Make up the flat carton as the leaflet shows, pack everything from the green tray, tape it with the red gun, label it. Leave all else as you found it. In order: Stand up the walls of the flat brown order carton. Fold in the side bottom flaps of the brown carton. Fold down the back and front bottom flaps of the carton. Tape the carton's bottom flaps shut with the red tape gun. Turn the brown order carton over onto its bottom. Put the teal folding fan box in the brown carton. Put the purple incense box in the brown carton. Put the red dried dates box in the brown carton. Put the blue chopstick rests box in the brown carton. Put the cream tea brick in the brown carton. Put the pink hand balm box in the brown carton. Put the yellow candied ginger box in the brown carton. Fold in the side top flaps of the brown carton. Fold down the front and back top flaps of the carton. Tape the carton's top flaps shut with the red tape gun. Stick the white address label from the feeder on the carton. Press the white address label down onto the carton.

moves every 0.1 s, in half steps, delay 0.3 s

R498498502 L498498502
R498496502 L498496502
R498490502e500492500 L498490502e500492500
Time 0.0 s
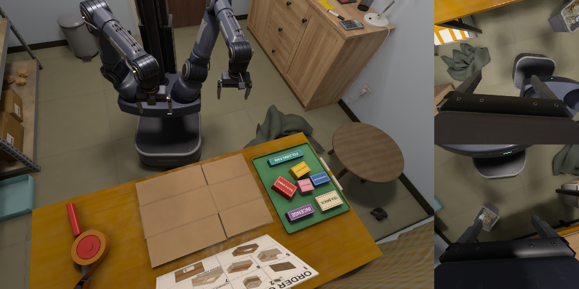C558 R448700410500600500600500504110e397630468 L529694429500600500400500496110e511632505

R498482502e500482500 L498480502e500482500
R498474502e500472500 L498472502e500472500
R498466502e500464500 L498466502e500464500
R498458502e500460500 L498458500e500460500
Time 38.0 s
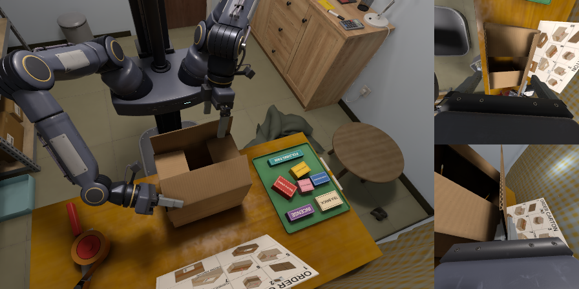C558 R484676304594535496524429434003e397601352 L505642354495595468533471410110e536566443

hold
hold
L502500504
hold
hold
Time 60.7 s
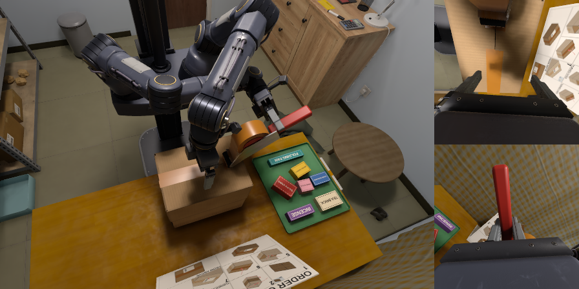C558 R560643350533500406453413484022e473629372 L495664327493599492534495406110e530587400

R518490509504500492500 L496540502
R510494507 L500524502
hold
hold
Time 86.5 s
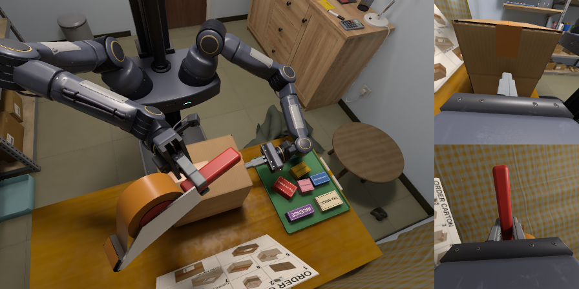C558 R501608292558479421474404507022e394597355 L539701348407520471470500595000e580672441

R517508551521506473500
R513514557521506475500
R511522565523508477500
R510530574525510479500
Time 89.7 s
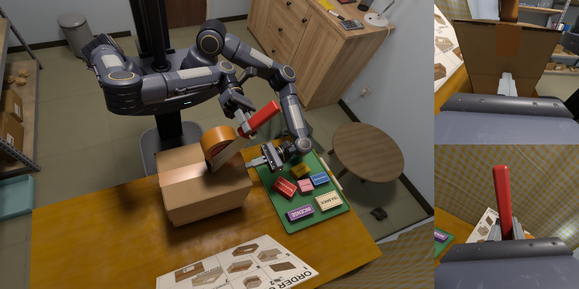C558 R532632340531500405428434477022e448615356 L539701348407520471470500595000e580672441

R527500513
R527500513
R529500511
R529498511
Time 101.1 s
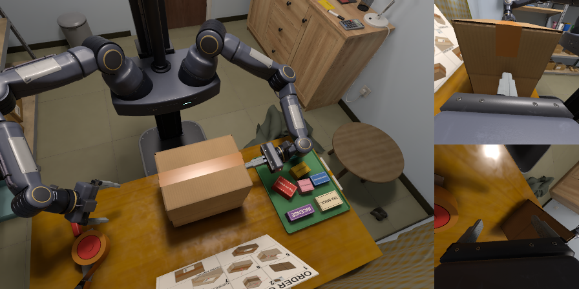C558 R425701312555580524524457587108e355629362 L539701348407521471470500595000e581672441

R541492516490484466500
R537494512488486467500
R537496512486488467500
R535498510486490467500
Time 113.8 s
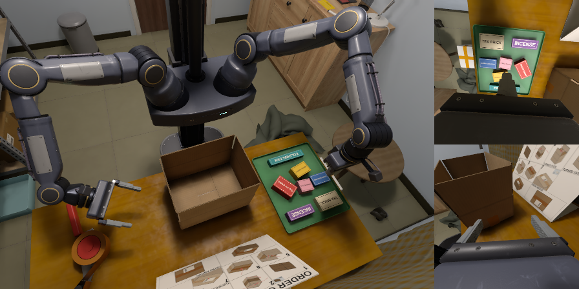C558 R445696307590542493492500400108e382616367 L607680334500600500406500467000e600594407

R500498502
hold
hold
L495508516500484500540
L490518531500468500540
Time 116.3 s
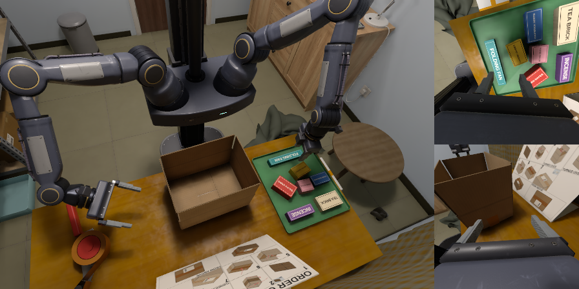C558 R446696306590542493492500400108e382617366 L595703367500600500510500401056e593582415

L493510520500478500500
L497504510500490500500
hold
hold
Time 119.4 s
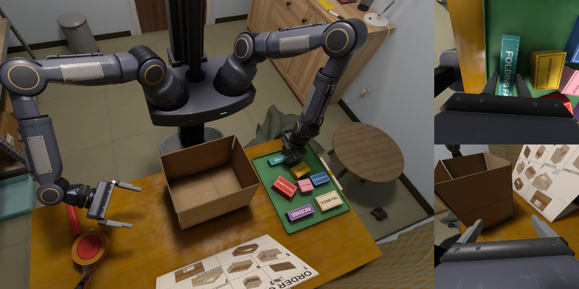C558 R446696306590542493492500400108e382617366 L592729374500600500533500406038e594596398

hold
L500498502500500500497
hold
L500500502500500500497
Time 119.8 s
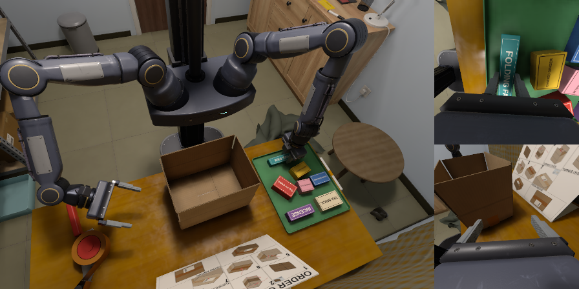C558 R446696306590542493492500400108e382617366 L592729374500600500533500406032e594596398

L500492502
L500452502500500500497
L498412500
L486396495e488432571
L469400490
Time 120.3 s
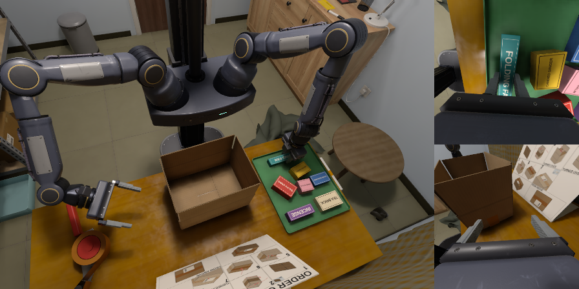C558 R446696306590542493492500400108e382617366 L592728374500600500533500406031e594595398

L455406484
L441412479
L437416475
L435418475500498502500
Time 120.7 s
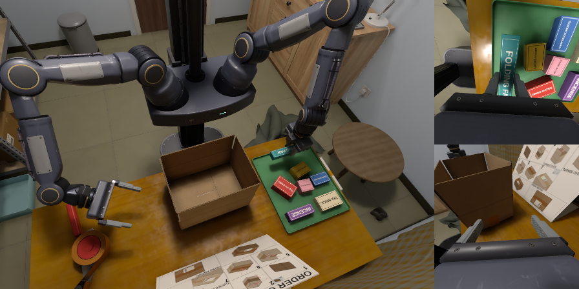C558 R446696306590542493492500400108e382617366 L588705372501600500533500406031e588578414

L437420475
L435422473
L428428472
L422436470500498500500
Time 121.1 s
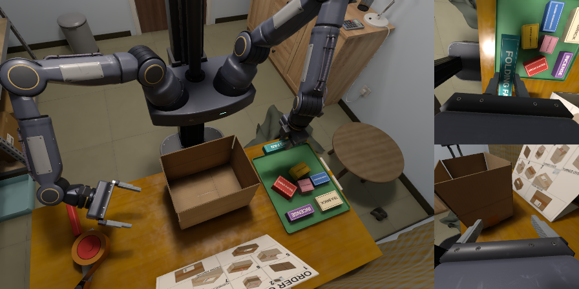C558 R446696306590542493492500400108e382617366 L573687367500600500534500406031e580570421

L414448466e479498483
L410464465
L404476463
L400486463
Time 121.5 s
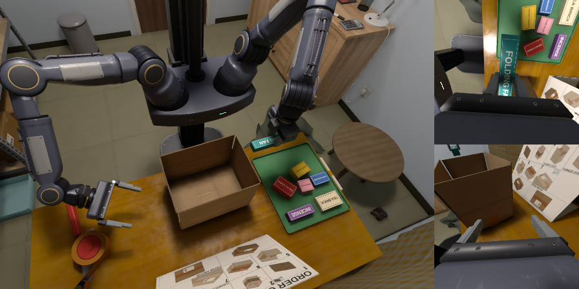C558 R446696306590542493492500400108e382617366 L557671360500600500535500406031e574568421

L400492461498498500500
L404496461
L406506463
L412524467
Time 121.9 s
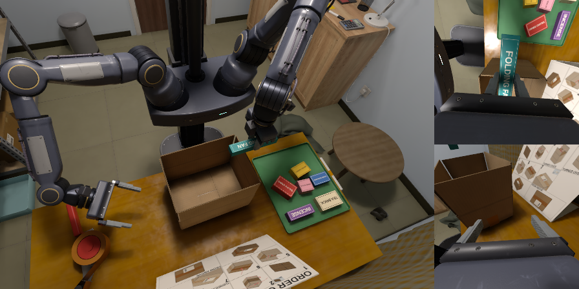C558 R446696306590542493492500400108e382617366 L538667352500600500535500406031e568569413

L443558479e465534440
L471588489e479540441
L492602496
L500606502
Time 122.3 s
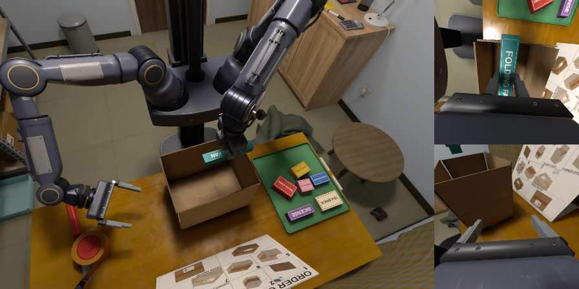C558 R445696306590542493492500400108e382617366 L517669343501600500536500407031e556573400

L502608504
L502606504
L502606502
L500602500e479562451
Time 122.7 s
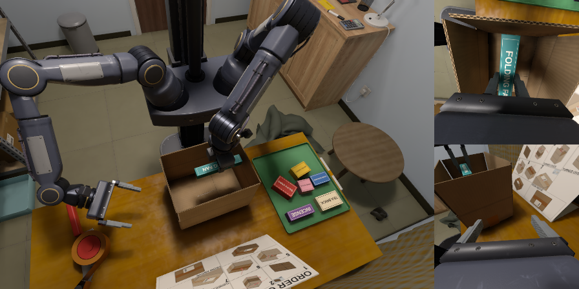C558 R446696306590542493492500400108e382616366 L513694342500600500536500407031e550584385

L500588502
L502572504
L502552502
L502536502
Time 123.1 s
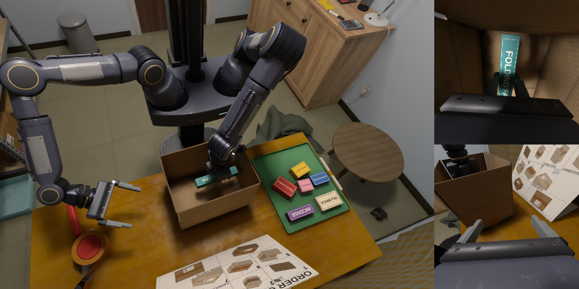C558 R445696306590542493492500400108e382616366 L513714342500600500536500407031e546594377

L500518502
hold
hold
hold
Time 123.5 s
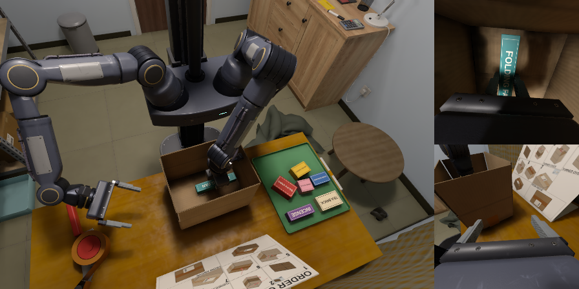C558 R445696306590542493492500400108e382616366 L513727342500600500536500407031e542602372

hold
L502498502
hold
L502498502
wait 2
L502498502500500500514
hold
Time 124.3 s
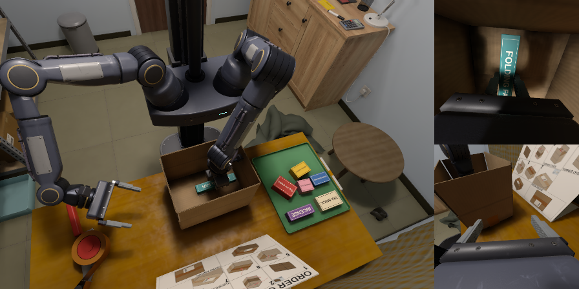C558 R445696306590542493492500400108e382616366 L513728342500600500536499407031e542603372

hold
L500498502
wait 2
L500474502
L502430502
L502400504e532440538
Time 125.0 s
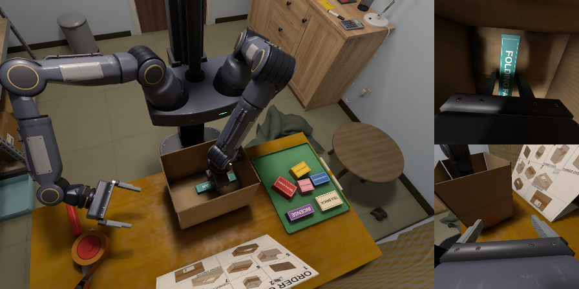C558 R445696306590542493492500400108e382616366 L513728342500600500536500407045e542603372

L500388502
L502390502
L500392502
L500392504
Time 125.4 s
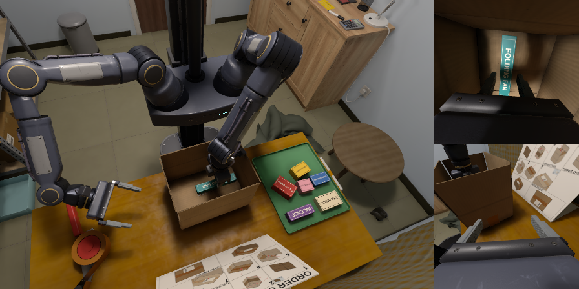C558 R445696306590542493492500400108e382616366 L513715342500600499536499407045e546594377

L500392502e524458547
L512396497
L534408492
L557430483
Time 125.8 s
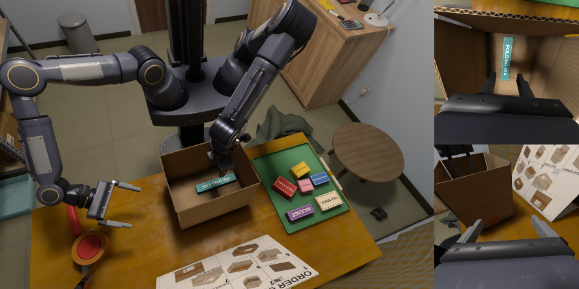C558 R445696306590542493492500400108e382617366 L513691342500600499536499407045e551581388

L583470474
L600494465
L602504465
L604504467500502500500e546520494
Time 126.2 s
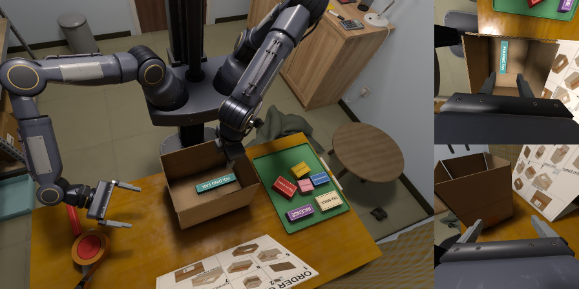C558 R445696306590542493492500400108e382617366 L522670338500600499536499407045e560575398

L599506469e544524492
L598512467
L600520467
L597530469
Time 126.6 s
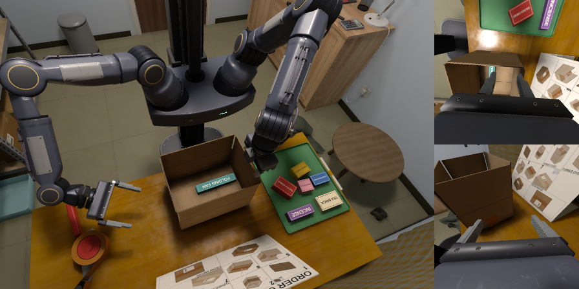C558 R446696306590542493492500400108e382617366 L545671330500600500535500406045e570579397

L591546471
L585560472
L577568474500502500500
L575572476
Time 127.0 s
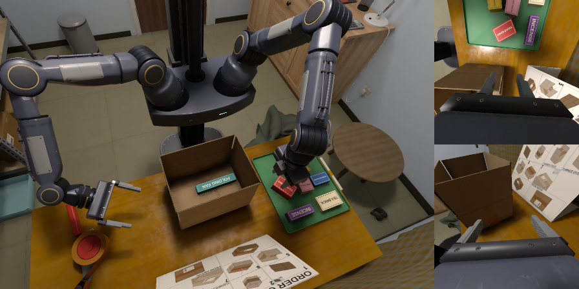C558 R446696306590542493492500400108e382617366 L563675324500600500535500406045e575584394

L575574476
L569570476e531570472
L565568479
L551552485
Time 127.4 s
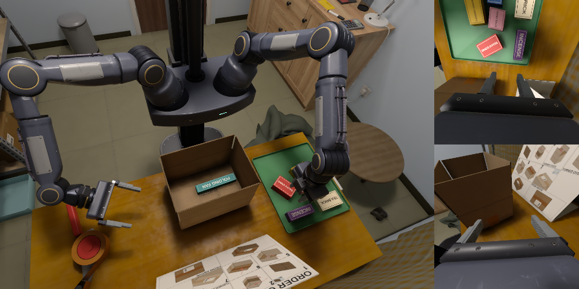C558 R446696306590542493492500400108e382617366 L583692317500600501534501406045e583600385

L530530492498502498500
L512510497
L504500502
hold
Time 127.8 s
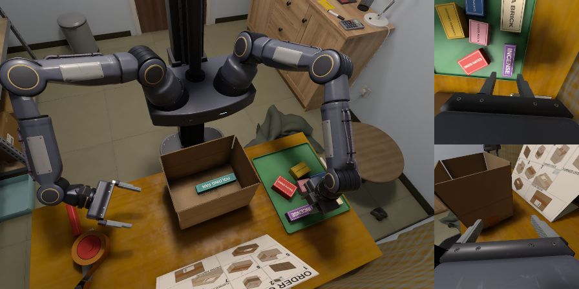C558 R446696306590542493492500400108e382616366 L595706312500600501534501406045e587611381

hold
hold
L500520502500500500515
L502542502
L502552504
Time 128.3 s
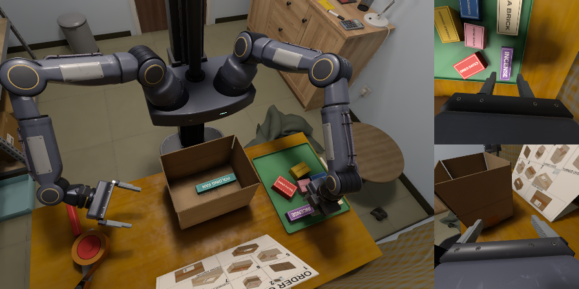C558 R446696306590542493492500400108e382616366 L596706312500600500533500406045e587612381

L502552504
L500550504
L502550504
L502548502
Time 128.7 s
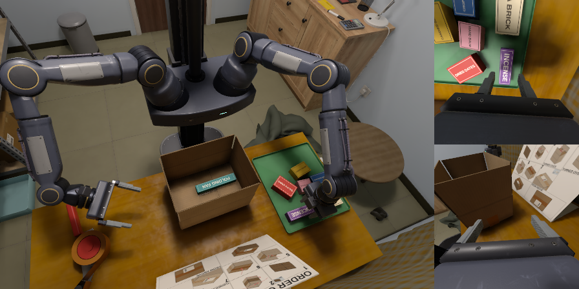C558 R446696306590542493492500400108e382616366 L597714312500600500533500406058e588616380

L500546502
L500526502
hold
hold
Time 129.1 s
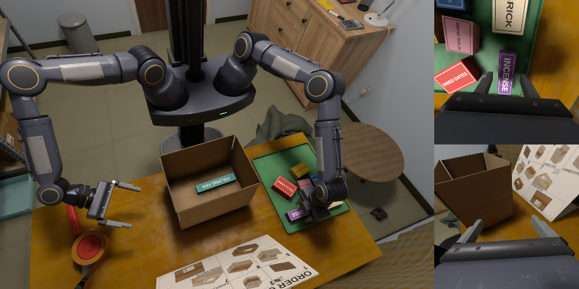C558 R446696306590542493492500400108e382616366 L597727312500600500533500406060e587625377

L500498502
L500500502500500502497
hold
hold
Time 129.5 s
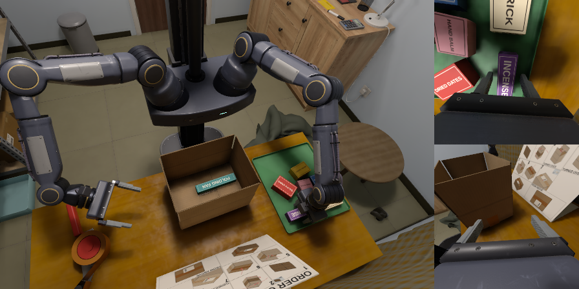C558 R446696306590542493492500400108e382616366 L597729312500600500533500406060e587626377

hold
L500498502498500498497
hold
L500498502500500500497
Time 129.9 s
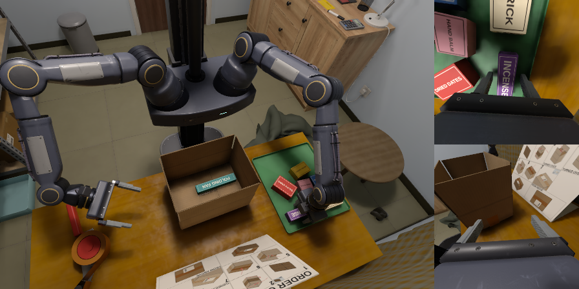C558 R446696306590542493492500400108e382616366 L597729312500600500533500406058e588626377

hold
L500498502500500500497
hold
L502498502500500500497
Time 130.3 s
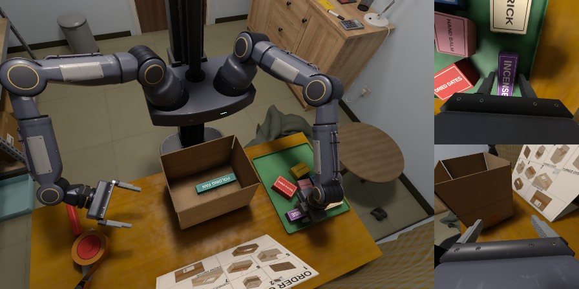C558 R446696306590542493492500400108e382616366 L597729312500600500533500406052e588626377

hold
L500500502500500502497
hold
L500498504500500500497
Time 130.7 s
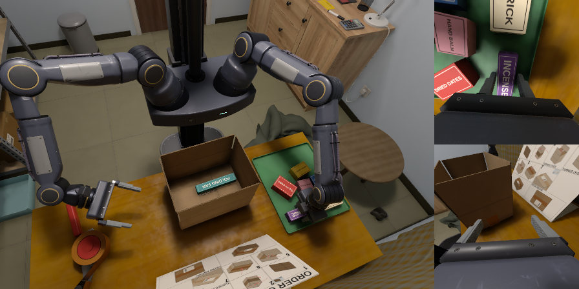C558 R446696306590542493492500400108e382616366 L597729312500600500533500406046e587626377

hold
L500498502500500500497
hold
L500500502500500500497
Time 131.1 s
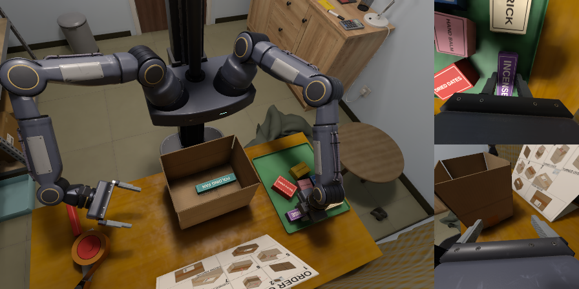C558 R446696306590542493492500400108e382616366 L597729312500600500533500406040e588626377

hold
L502498502498500500497
hold
L500492502500500500497
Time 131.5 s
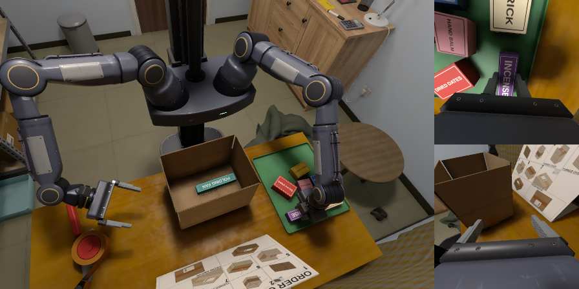C558 R446696306590542493492500400108e382616366 L597729312500600500533500406036e588626377

L500452502
L496410504e503442520
L486392509e499428526
L471392516500500500497e491422526
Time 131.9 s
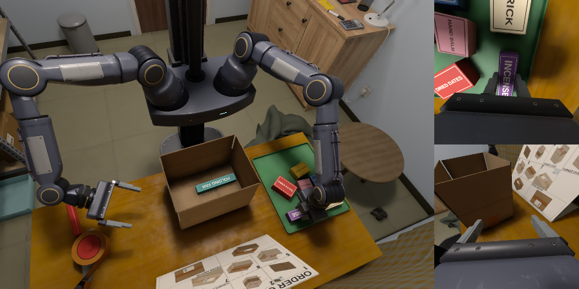C558 R446696306590542493492500400108e382617366 L597727312500600500533500406035e588625377

L453404522
L443412527500498500500
L437414529
L435414529
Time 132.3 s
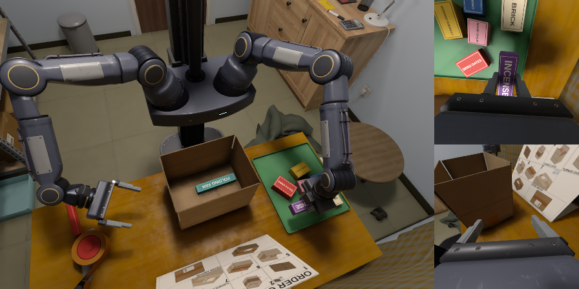C558 R446696306590542493492500400108e382616366 L592704314500600499533499406035e587609382

L435416529
L434418531
L430428534e476454533
L420436536500498500500e476460531
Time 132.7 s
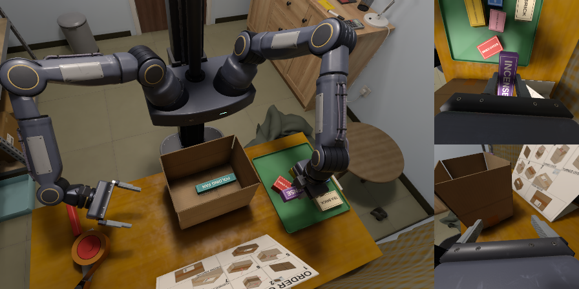C558 R446696306590542493492500400108e382617366 L576683321500600499534499406035e580589392

L414452541
L406464543
L402478543
L400488545502498502500
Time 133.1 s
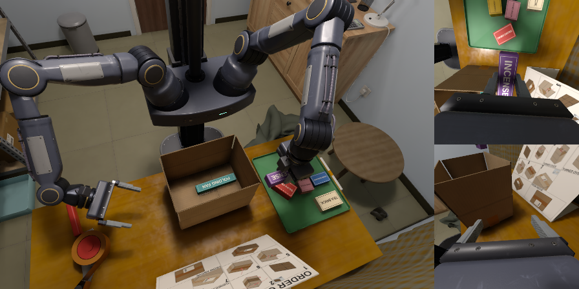C558 R445696306590542493492500400108e382617366 L558670329501600499535499406035e574579399

L400494545
L402498545
L412522541
L432552532
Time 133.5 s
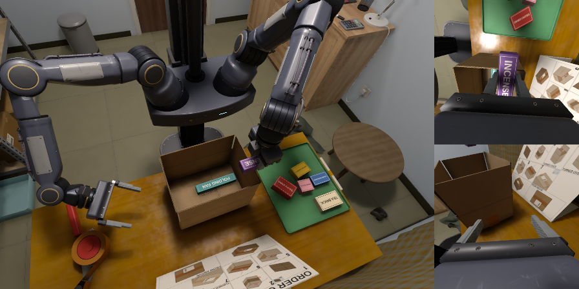C558 R445696306590542493492500400108e382617366 L536667338500600500536500407035e566574402

L459582520e478522459
L486600509e485534449
L498606504e485540445
L500606502e483546445
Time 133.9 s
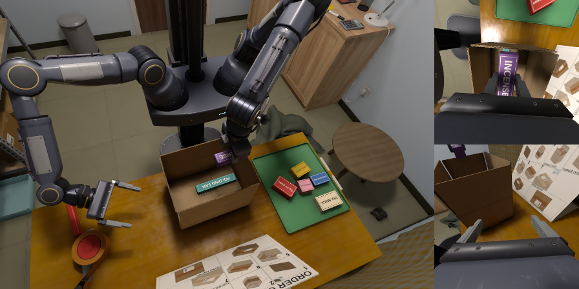C558 R445696306590542493492500400108e382617366 L521675344500600500536500407035e560573400

L502606502498500500500e479552445
L502606502e477556445
L500592502
L502572502
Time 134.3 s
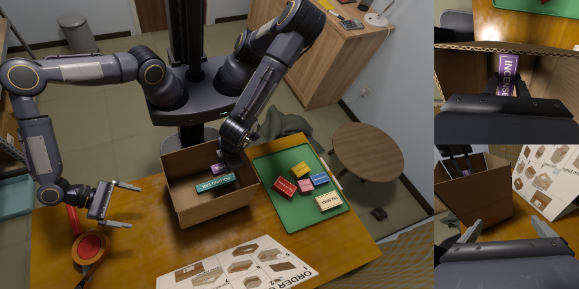C558 R446696306590542493492500400108e382617366 L520699344500600500536500407035e556582388

L502554502
L500536502
L500518502
hold
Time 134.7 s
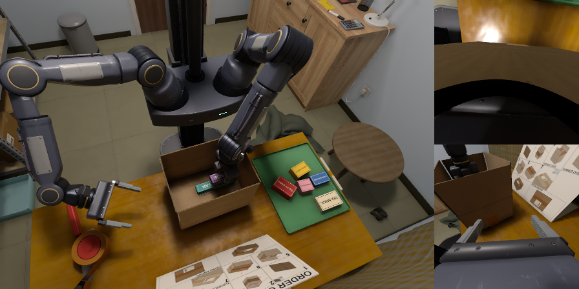C558 R445696306590542493492500400108e382616366 L521718345500600500536500407035e551593378

hold
L502498502500500500514
hold
hold
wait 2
